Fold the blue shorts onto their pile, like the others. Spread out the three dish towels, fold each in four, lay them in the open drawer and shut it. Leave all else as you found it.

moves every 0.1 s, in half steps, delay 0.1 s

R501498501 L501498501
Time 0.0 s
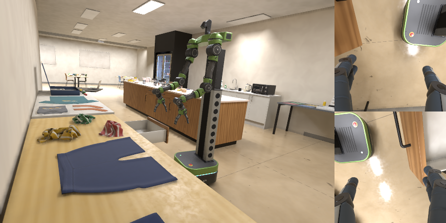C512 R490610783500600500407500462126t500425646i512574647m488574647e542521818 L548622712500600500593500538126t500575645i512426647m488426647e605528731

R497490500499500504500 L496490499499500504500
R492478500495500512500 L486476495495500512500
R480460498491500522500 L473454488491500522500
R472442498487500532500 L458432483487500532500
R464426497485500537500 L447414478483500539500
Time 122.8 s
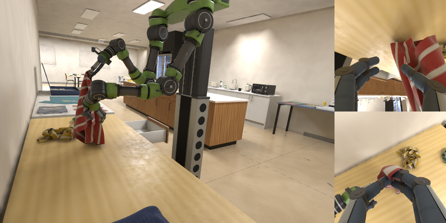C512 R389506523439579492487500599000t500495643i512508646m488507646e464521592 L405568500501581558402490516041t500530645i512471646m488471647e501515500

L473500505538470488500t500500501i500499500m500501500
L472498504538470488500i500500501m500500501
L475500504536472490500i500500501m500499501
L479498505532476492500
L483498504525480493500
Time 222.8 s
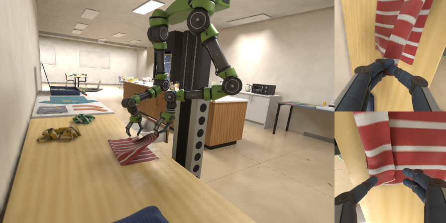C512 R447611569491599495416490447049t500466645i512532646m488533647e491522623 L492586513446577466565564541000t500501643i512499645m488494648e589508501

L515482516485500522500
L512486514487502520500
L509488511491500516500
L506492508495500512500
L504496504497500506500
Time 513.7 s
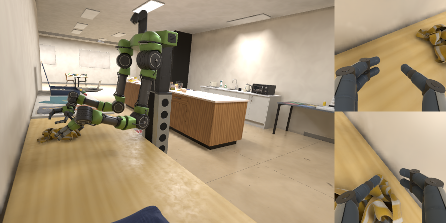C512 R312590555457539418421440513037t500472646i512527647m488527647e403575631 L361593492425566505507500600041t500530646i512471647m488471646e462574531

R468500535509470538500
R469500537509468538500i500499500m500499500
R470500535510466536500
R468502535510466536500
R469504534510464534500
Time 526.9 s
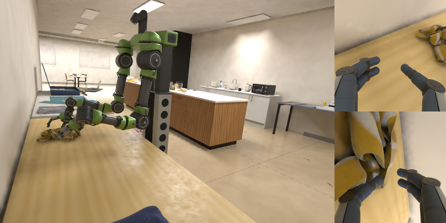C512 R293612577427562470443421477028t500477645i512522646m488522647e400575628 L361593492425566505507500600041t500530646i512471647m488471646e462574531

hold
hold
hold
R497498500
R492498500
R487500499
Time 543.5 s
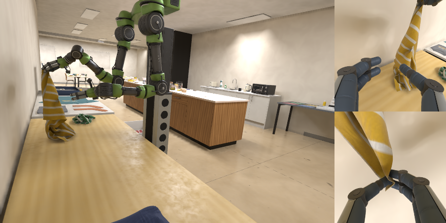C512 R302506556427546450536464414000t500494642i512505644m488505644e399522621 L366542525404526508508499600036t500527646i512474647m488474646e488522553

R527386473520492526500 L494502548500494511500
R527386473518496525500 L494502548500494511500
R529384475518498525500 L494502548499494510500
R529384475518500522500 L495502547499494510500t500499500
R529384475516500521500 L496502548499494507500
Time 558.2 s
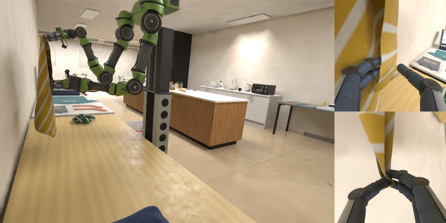C512 R312460546471533410595500469000t500494642i512505644m488504644e381516614 L318529556404510527527500596026t500522645i512479647m488479646e452522538

hold
hold
hold
hold
hold
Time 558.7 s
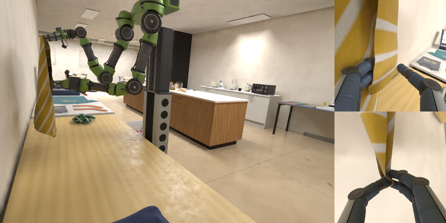C512 R312460546471533410595500469000t500494642i512505644m488504644e381516614 L318529556404510527527500596026t500522645i512479647m488479646e452522538

L503498500
hold
hold
hold
hold
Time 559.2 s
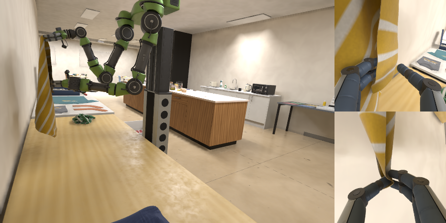C512 R312460546471533410595500469000t500494642i512505644m488504644e381516614 L318529556404510527527500596026t500522645i512479647m488479646e452522538

hold
hold
L506506497500510500500t500499500i500503499
L508516494499520501500t500496499i500505499m500503500
L508522491499528501500t500498500i500503499m500501500
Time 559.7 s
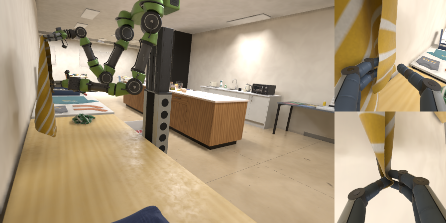C512 R312460546471533410595500469000t500494642i512505644m488504644e381516614 L318530556405510531531500595023t500521645i512481646m488480646e450522537

L508526491500532503500t500494499i500505499m500504499
L508524491501532501500t500500501i500501500m500501500
L508524491501532501500t500496499i500504499m500504499
L508516494501524501500t500499500i500500501m500500501
L505510494t500493498i500505499m500504499
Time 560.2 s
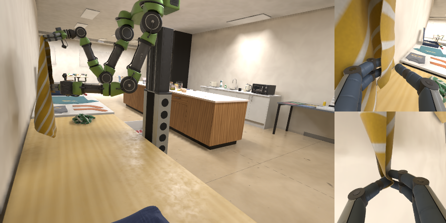C512 R312460546471534410595500469000t500494642i512505644m488504644e381516614 L319534555413509548549500587016t500517645i512485646m488483646e444520534

L506504497500508500500t500500501i500500501m500500501
Lt500503502i500498501
Lt500504502
Lt500501500i500499500
Lt500496499i500504499m500503499
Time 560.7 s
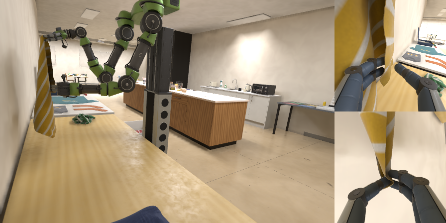C512 R312460546471533410595500469000t500494642i512505644m488504644e381516614 L320535554416509553553500585017t500517646i512484647m488483647e440518533

Lt500496500i500504500m500503500
L501498499t500495499i500504499m500504499
Lt500487494i500510496m500510496
Lt500498499i500502499m500501499
Lt500495498i500504499m500504499
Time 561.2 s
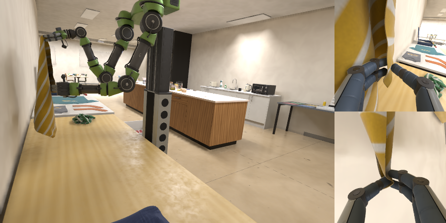C512 R312460546471533410595500469000t500494642i512505644m488504644e381516614 L319535554416509553553500585000t500507642i512492644m488491644e440518532

Lt500506503i500496502m500496502
L503498500t500495498i500504499m500504499
Lt500487494i500511496m500511496
Lt500483491i500513494m500513494
L503498497t500482490i500515493m500514494
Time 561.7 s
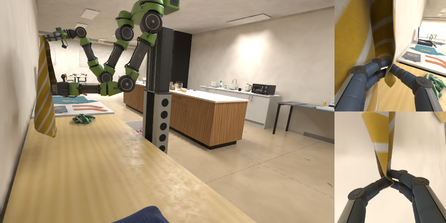C512 R312460546471533410595500469000t500494642i512505644m488504644e381516614 L319535554416509553553500585000t500504642i512494644m488493644e440518532

Lt500482489i500516492m500515493
hold
Lt500482489i500516492m500515493
hold
hold
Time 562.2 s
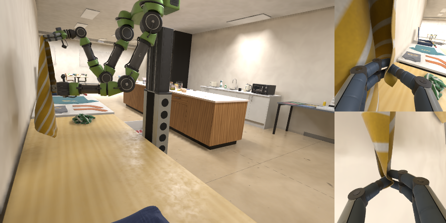C512 R312460546471533410595500469000t500494642i512505644m488504644e381516614 L319535554416509553553500585000t500504641i512495644m488494644e440518532

hold
hold
hold
hold
hold
hold
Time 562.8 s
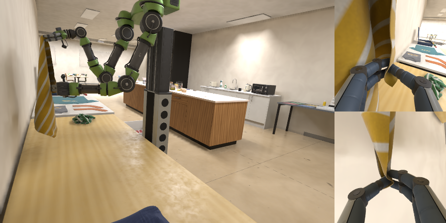C512 R312460546471533410595500469000t500494642i512505644m488504644e381516614 L319535553416509553553500585000t500504641i512495644m488494644e440518532

R504498501498502496500 L517494494494496500500
R503500503494506492500 L533490487489494500500
R506500503487510485500 L558482478480490501500
R507502504479514481500 L577476470473488500500
R509502505476518478500 L588472464467486500500
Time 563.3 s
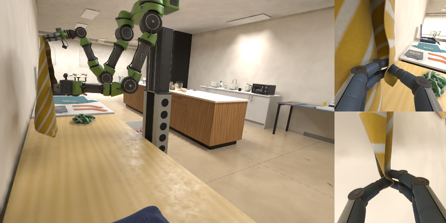C512 R312460547469530410593492465000t500494642i512505644m488504644e382517614 L326534550413513548549507587000t500504641i512495644m488494644e448521534

R510502507476520476500 L589470459465484500500
R509504508475520474500 L580470454465484500500
R507506507475520474500 L573470450465482500500
R506508505475520474500 L566470446465482500500
R506510505475520474500 L563470446462482500500
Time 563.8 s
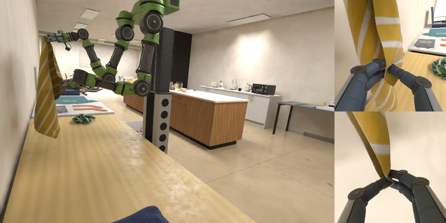C512 R313461548461521410585470456000t500494642i512505644m488504644e386518615 L341528541409523534540529587000t500504641i512495644m488494644e464524538

R507510507473520473500 L558470445462482500500
R509512508473520473500 L553468445462482500500
R510512507473520473500 L549466444463484499500
R510514507475520474500 L544466443463484499500
R507516507475522474500 L541464443463482499500
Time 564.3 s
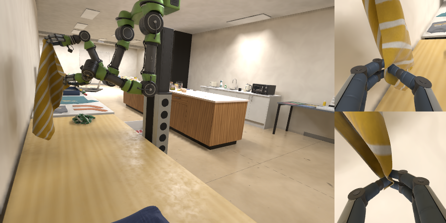C512 R314463549453513413573450453000t500494642i512505645m488504644e389520617 L350523530406529518531548582000t500504641i512495644m488494644e471524541

R507516507473522476500 L539464443463482499500
R507518507473520473500 L533462443462482500500
R507518507473520473500 L532462445462482500500
R509520505473520473500 L527460446462482500500
R509522505475520474500 L523458445463482499500
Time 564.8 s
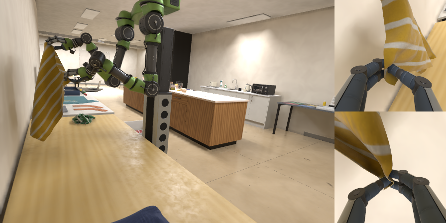C512 R315467550442507419553428455000t500494642i512505645m488503644e395521619 L357515517405531497521569569000t500503641i512495644m488494644e475524543

R507524507475520474500 L520456445463482499500
R507524507475520474500i500483491 L517454445463482499500
R507526507473520473500 L515452448462482500500
R507526507473520473500 L511452450462482500500
R507526507472520474500t500520488 L508452453462482500500
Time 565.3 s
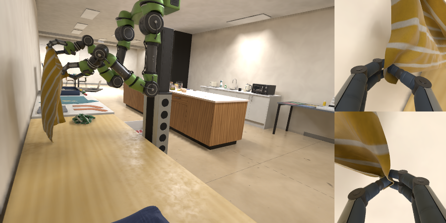C512 R316472551432504427534413464000t500494642i512505645m488503644e399522621 L360507506407529479514585551000t500503641i512495644m488494644e473524542

R509528505475520474500 L505450456462482500500
R509530505475520474500 L501450457463482502500
R509532505475520474500 L498448460463482502500
R507532507473520473500 L494448462463484499500
R507534507473520473500 L493446464463482499500
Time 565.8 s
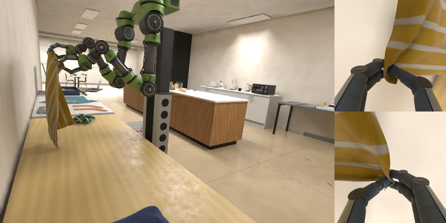C512 R317478552423505436513404477000t500494642i512505645m488503644e402523624 L360497497410521462509595530000t500503641i512496644m488494644e469524540

R507534507473520473500 L490446466463482499500
R506534505475520474500 L490448469465482500500
R507530504476518478500 L490454475467486500500
R506524505482514484500 L493462480473488500500
R506516503488508489500 L497474489
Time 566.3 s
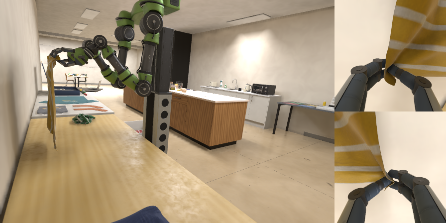C512 R317485553416508446495400493000t500495642i512505645m488503644e405524627 L358487491415511449508599508000t500503641i512496644m488494644e463524538

L500486494
hold
hold
hold
hold
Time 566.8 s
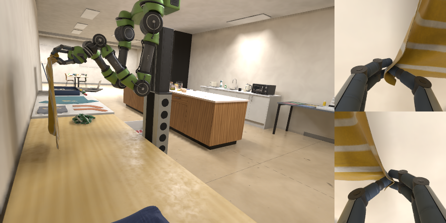C512 R317486553416509447493400496000t500495642i512505645m488503644e406524627 L358486490416509447507600505000t500503641i512496644m488494644e462524538

hold
hold
hold
R501498501500502500500
hold
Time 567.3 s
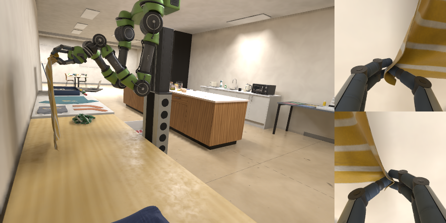C512 R317486553416509447493400496000t500495642i512505645m488503644e406524627 L358486490416509447507600505000t500503641i512496644m488494644e462524538

hold
hold
R503498503 B497501500
B492503500
B485505500
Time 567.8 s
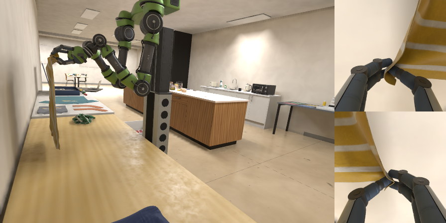C512 R318486553415509447492400495000t500495642i512505645m488503644e407524627 L358486490416509447508600505000t500503641i512496644m488494644e463524538

L509496502499500501500 B478508500
L510496504 B471510500
B465513499
B459515499
B454517499
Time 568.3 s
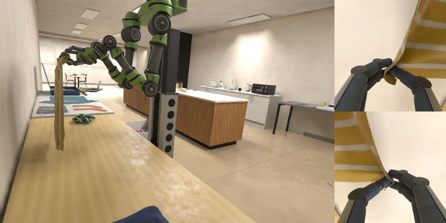C512 R332486557415509448492400496000t500495642i512505645m488503644e419524630 L372486494416508447507600504000t500503641i512496644m488494644e475524541

B449518500
B445519500
B441521500
B437522499
B434524499
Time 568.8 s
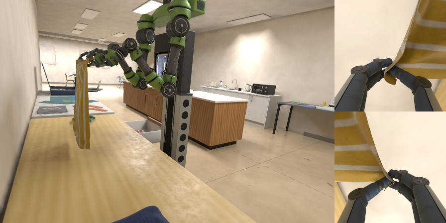C512 R364486565415509448492400496000t500495642i512505645m488503644e453524638 L404486501415508447507600504000t500503641i512496644m488494644e509524549

B431525499
B429525499
B428525499
B428526499
B428526499
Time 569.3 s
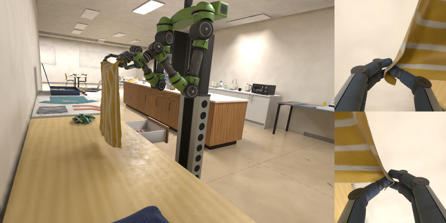C512 R402486574415509448493400496000t500495642i512505645m488503644e491524647 L442486510415508448507600504000t500503641i512496644m488494644e547524557

B429525499
B430525500
B432524500
B435523499
B439522499
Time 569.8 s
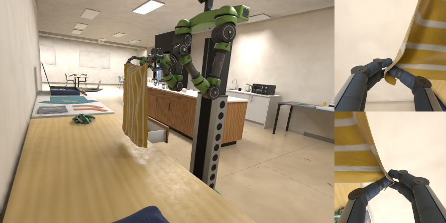C512 R436486581415509448493400496000t500495642i512505645m488503644e521524653 L476486517415508448507600504000t500503641i512496644m488494644e577524564

B442521499
B446519500
B451517500
B456516500
B462514499
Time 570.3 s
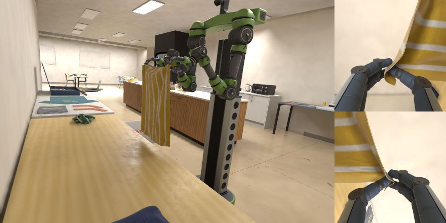C512 R468486589415509448493400496000t500495642i512505645m488503644e556524661 L507486525415508448507600504000t500503641i512496644m488494644e612524572

B468512499
B475509500
B481507500
B487504500
hold
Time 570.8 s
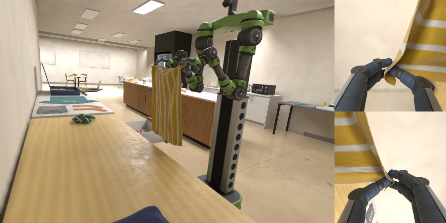C512 R480486591415509448493400496000t500495642i512505645m488503644e568524664 L520486527415508448507600504000t500503641i512496644m488494644e623524574

hold
hold
hold
hold
hold
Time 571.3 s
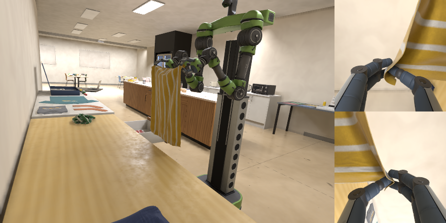C512 R480486592415509448492400496000t500495642i512505645m488503644e569524664 L519486528415509448507600504000t500503641i512496644m488494644e625524575

hold
hold
hold
hold
hold
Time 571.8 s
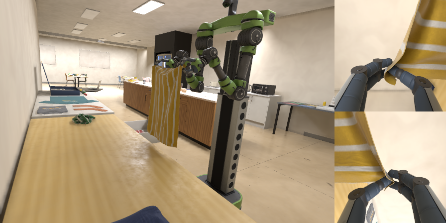C512 R480486592415509448492400496000t500495642i512505645m488503644e569524664 L520486528415508448507600504000t500503641i512496644m488494644e625524575

hold
R504518501501500499500 L504518501501500499500
R504542501503500494500 L507542498503500494500
R504578498505498491500 L508578497505498491500
R503606497508498488500 L510606495508498488500
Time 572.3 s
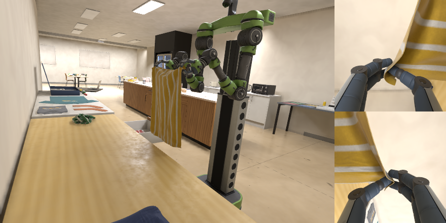C512 R480490592415510448491401495000t500495642i512505645m488503644e570524665 L520490527415510448509599505000t500503641i512496644m488494644e626524575

R503624497511498485500 L511624494509498484500
R503632497512498481500 L510632493512500481500
R501634499514498475500 L507634495514500475500i500515492
R501634499520498469500 L503634497520500469500
R500634500522498464500 L501634499522500464500
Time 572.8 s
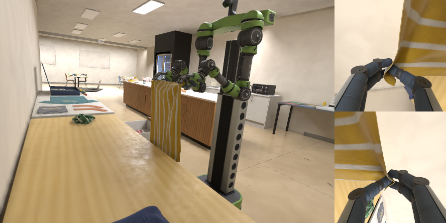C512 R480517591418527449477404486000t500495642i512505645m488503644e576524671 L521517526418527449523596514000t500503641i512496644m488494644e635524578

R499632499524500462500 L499632499525500461500
R499632499525500461500 L499632499525500461500
R499632499525500461500 L500632500525500461500
R500632500525500461500 L500632500525500461500
R500628500524500462500 L500628500524500462500
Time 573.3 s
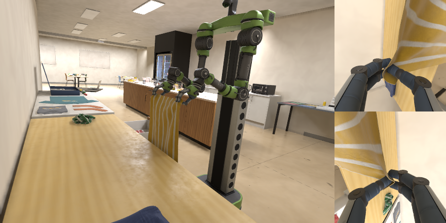C512 R480541590428552455456415472000t500495642i512505645m488503644e573524668 L521541526428552455544585527000t500503641i512496644m488494644e631524576

R500610500521500468500 L500610500521500468500
R499588501516500474500 L500588500519500474500
R501554501511500483500 L501554501
Lt500483490
R503508503 L504508501501500496500
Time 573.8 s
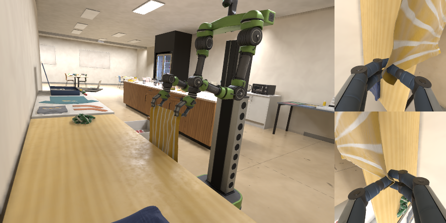C512 R480561590439570462441428463000t500495642i512505645m488503644e567523663 L520561526439570462559572537000t500503641i512495644m488494644e623523573

R503502503501500499500
hold
hold
hold
hold
